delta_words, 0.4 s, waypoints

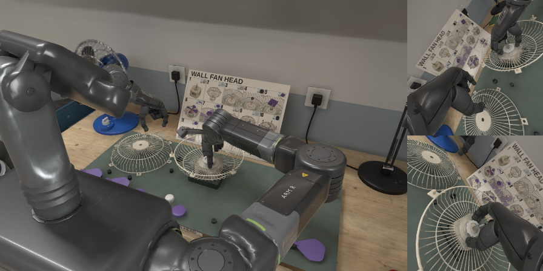R 13 618 790, 1 100 -1, -12 1 99, 48, tips 15 15 124, 24 78 126, 6 79 126, -10 40 62, -21 40 56. L -174 542 883, 0 100 0, -90 0 -44, 32, tips 15 -14 124, 15 -79 125, 6 -43 74, -10 -40 66, -21 -39 59. Base. Camera 714, 0 55 83, 100 1 0

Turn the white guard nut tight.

R up 1 away 1 ccw 36 close 3t500502500i500497500m500497500r500500503l500499504 L right 0t500500500i500500501m500500500r500500500l500500500 B500500500
